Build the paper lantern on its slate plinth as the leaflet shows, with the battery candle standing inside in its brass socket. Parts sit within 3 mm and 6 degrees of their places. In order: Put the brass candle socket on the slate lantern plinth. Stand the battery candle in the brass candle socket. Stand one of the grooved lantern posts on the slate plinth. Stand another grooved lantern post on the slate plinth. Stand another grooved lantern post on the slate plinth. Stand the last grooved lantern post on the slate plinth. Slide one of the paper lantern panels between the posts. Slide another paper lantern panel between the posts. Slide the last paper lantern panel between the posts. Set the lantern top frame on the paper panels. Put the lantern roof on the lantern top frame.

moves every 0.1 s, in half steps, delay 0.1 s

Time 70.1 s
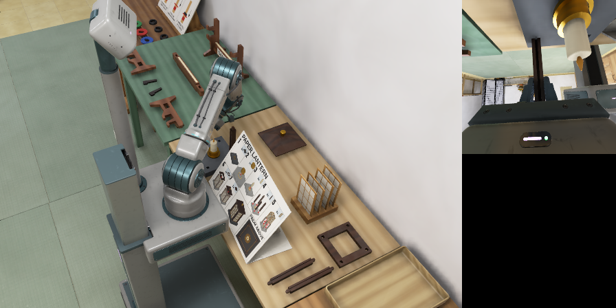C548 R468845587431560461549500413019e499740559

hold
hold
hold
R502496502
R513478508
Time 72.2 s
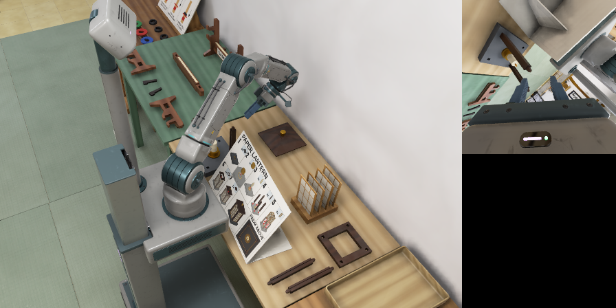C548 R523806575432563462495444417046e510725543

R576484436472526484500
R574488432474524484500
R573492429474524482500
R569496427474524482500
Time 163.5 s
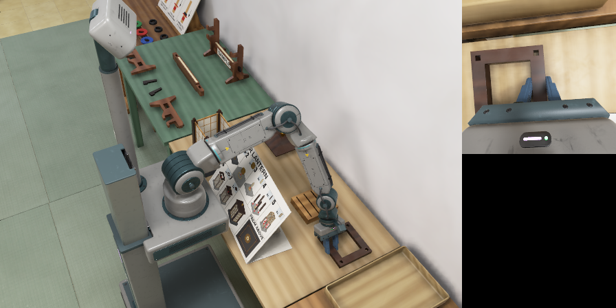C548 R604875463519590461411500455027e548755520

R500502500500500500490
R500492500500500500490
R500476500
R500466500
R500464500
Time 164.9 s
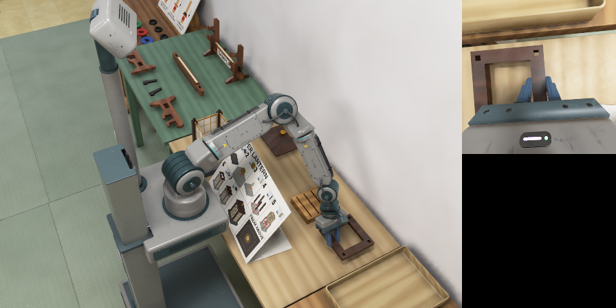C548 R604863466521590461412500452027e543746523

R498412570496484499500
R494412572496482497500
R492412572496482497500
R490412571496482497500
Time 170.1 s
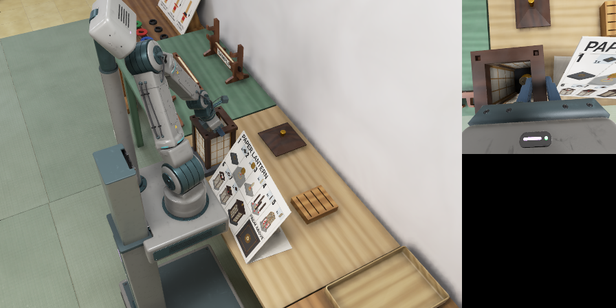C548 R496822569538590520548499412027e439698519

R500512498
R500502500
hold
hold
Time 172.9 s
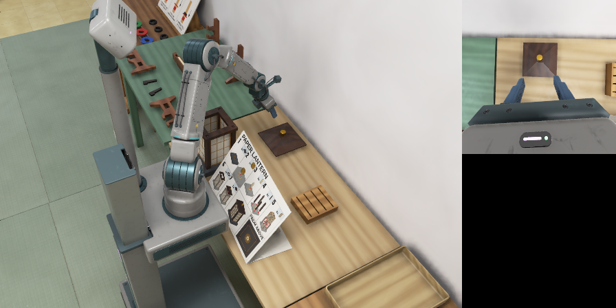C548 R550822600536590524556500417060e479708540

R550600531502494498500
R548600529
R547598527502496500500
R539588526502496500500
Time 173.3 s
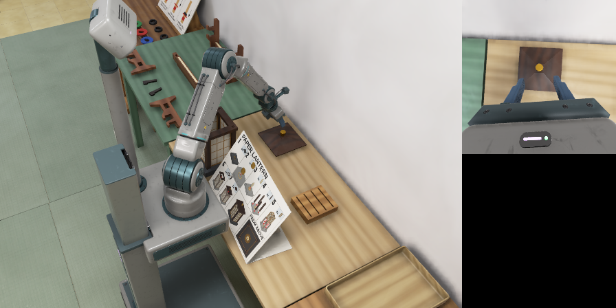C548 R561842606536590526559500419060e494723550

R532570519500496498500
R518548513
R507524507
hold
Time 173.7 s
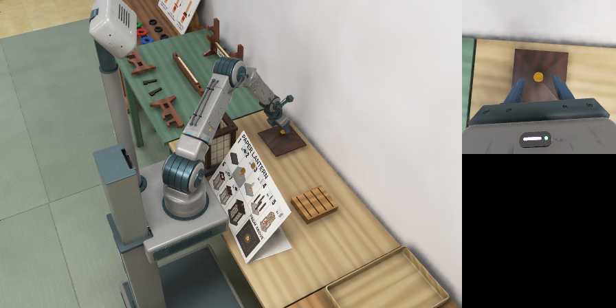C548 R567855610536590526560499420060e502736555

hold
hold
hold
R503520505502500500500
R509540509
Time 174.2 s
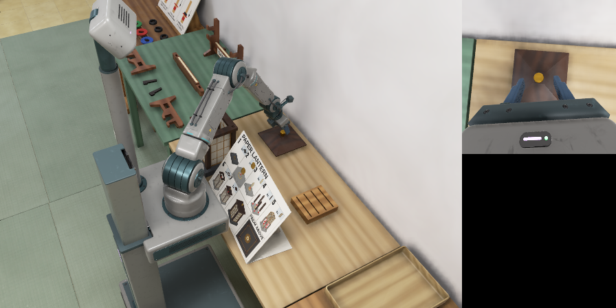C548 R567855610536589527560499420060e503737555

R511550508
R507544507
R504528503
R502516500
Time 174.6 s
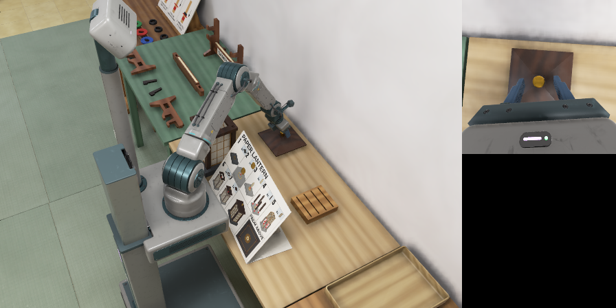C548 R569863611536589527560500420060e506744557

hold
hold
R500502500500500500460
R500502500500500500460
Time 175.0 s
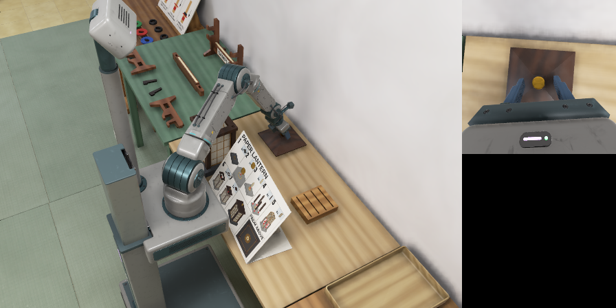C548 R569865612536589527560500420060e506745558

R500502500500500500460
R500500500500500500473
R500498500
R500486500
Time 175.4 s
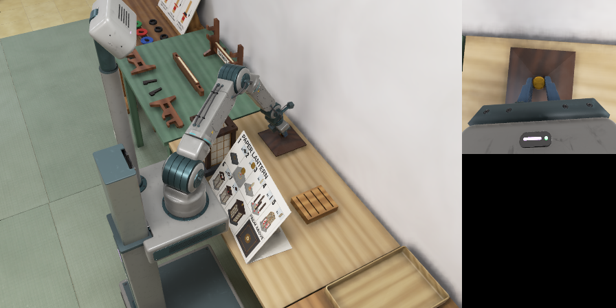C548 R569865612536589527560500420025e506745558

R500470500
R500462500
R498466500
R500480500
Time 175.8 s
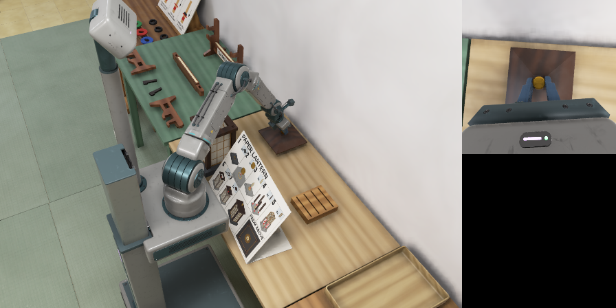C548 R569860612536589527560500420025e505742557

hold
hold
R500500500
R498496500
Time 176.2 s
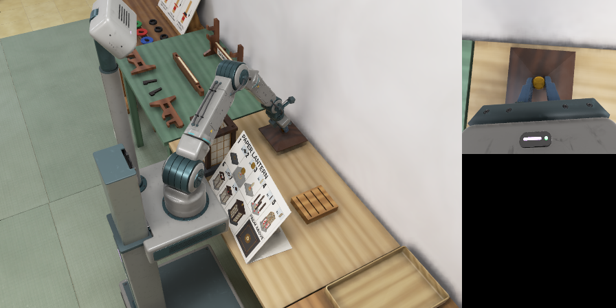C548 R569858612536589527560500420025e505740556

R490480497
R481458493
R469432488500498500500
R464416485
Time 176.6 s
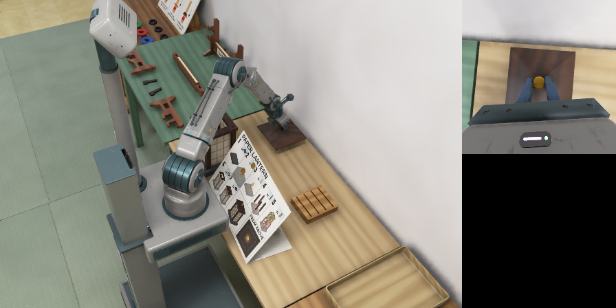C548 R566852611536589527560500420025e503736555

R460408484
R456404484
R454404483
R454404481
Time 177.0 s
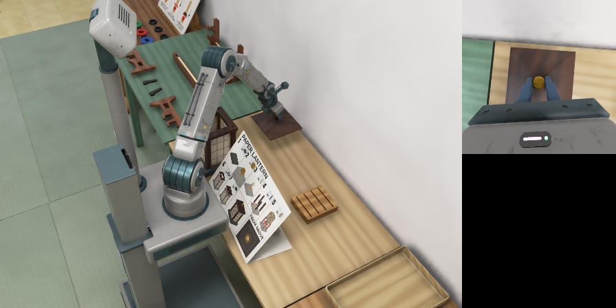C548 R558832608535589528561500421025e493721548

R452406481
R450406481
R446408480
R441412477500498500500e435448444
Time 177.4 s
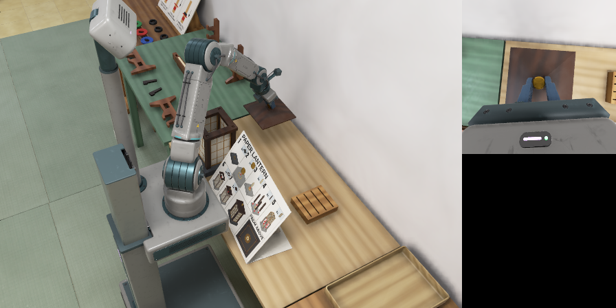C548 R548812604535589528561500421025e481707539

R431422474
R421434471
R414454466
R406474465
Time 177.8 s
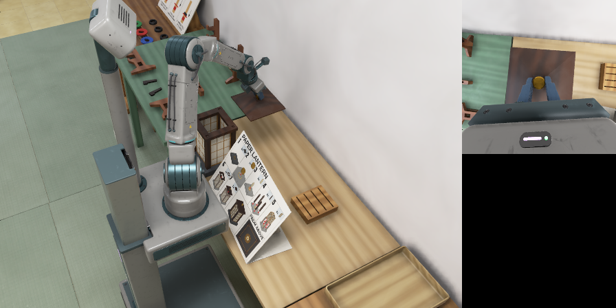C548 R533797598535589528562501421025e468697526

R400498462
R398512461
R400522462
R402526464
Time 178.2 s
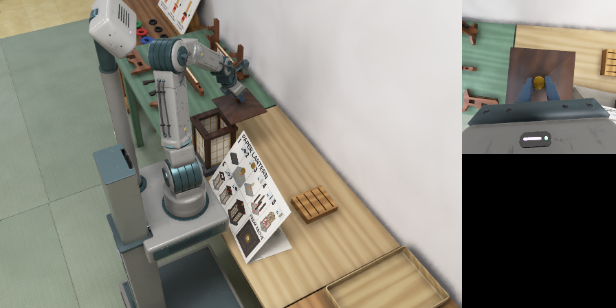C548 R513796591535589528562501421025e457692515

R406530465
R412530465
R431524472
R452516481
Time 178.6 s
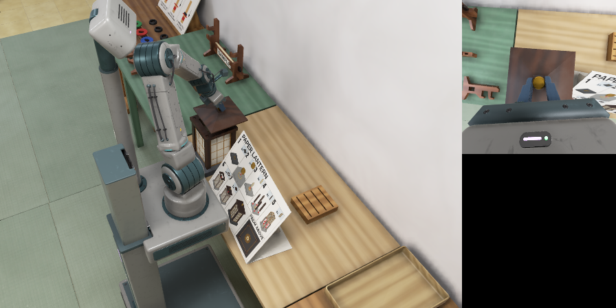C548 R494802584535589528562501421025e448691508

R475510490
hold
hold
hold
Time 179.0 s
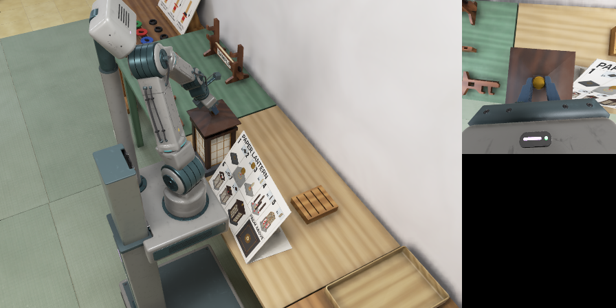C548 R489804582535589528562501421025e444691506

R500502500
R500508500500498500500
R500512500
R500512500
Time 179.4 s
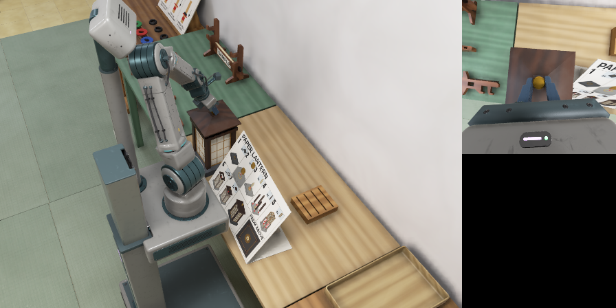C548 R489805582535589528562501422025e444691507

R500512500
R500512500
R500512500
R500512500
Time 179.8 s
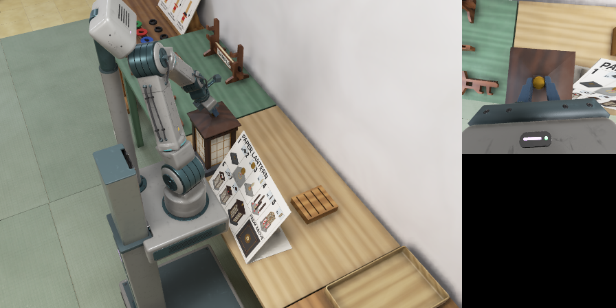C548 R489807582535589528562501422025e443692509

R500512500
R500512500
R498512498
R500512498
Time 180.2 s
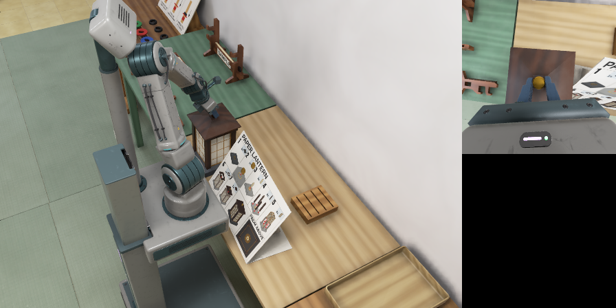C548 R489809582535589528562501422025e443693511

R500512498
R500512500
R500500500
hold
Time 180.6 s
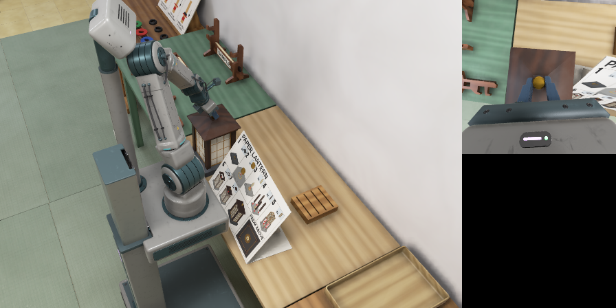C548 R489810582535589529562501422025e442694512

R502502500
hold
hold
hold
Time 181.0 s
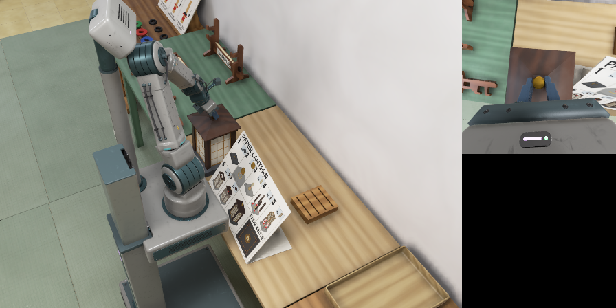C548 R489810582535589529562501422025e442693512

R500502500500500500521
hold
hold
hold
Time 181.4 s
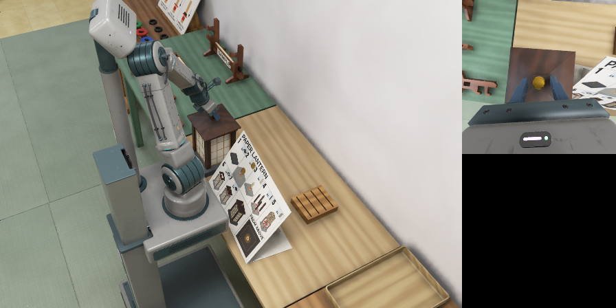C548 R489810582535589529562501422046e442693512

hold
R498488498
R499468496500500500540
R505444497500500500540
R514430498500500500534
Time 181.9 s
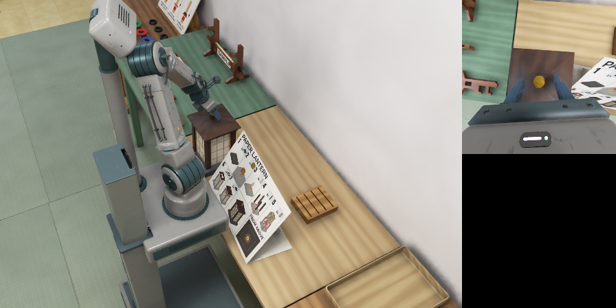C548 R489807582534589529562501422076e443692509

R531426498
R547430499
R565444497
R579460495
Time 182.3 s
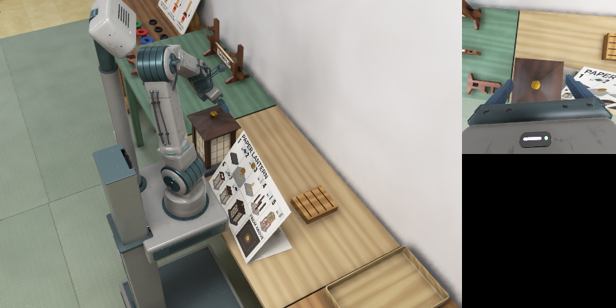C548 R494792581534589529563501422110e453687498

R588474492
R592482491
R596488491
R598490490
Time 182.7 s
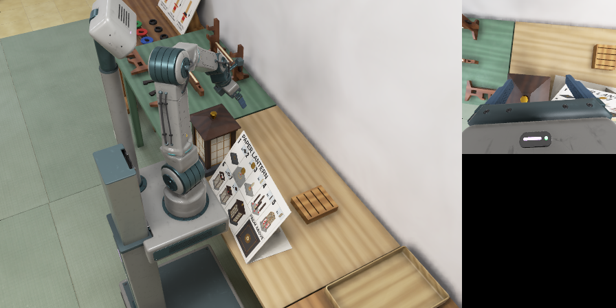C548 R512785580534590528562501422110e461686495

R596490489
R592488489
R580490491
R563494495
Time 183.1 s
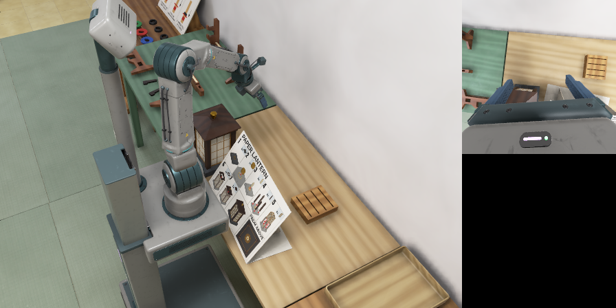C548 R531782577534590528562501422110e464687500

R539498497
R516500498
hold
hold
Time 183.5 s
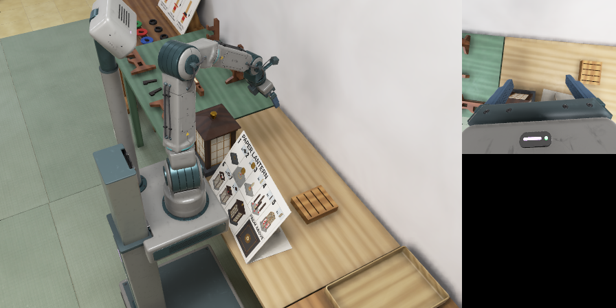C548 R541781576535590528562501422110e466688504

hold
hold
hold
hold
